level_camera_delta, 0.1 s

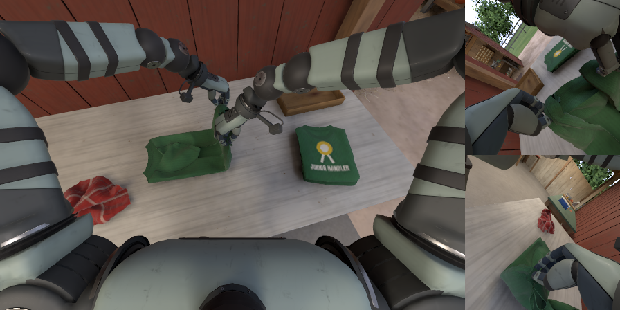R -14 439 276, 0 100 -1, -98 -1 -22, 0, tips 13 35 104, 17 48 106, 3 47 105, -11 42 102. L -44 434 413, -1 100 0, -96 -1 -29, 0, tips 13 -37 103, 17 -50 105, 3 -45 103, -10 -43 102. Base. Head 0 62. Camera 1412, 0 89 47, 100 0 0

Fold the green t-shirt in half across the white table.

R499500499500500500500t501514494i500489496m500497499r500500500 L499499499500500500500t501489495i499510496m500499500r500500500 B491532500
